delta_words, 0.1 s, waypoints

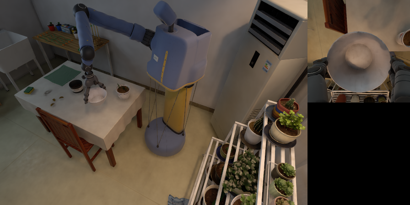R -448 971 1017, -1 100 -1, 52 1 85, 152, tips 0 -94 175, 15 92 177, -15 93 176. Base. Camera 2140, 1 72 69, 100 -2 0

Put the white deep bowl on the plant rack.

R right 48 up 48 near 44 ccw 2 close 3t500514505i500490503m500488504 B500499500
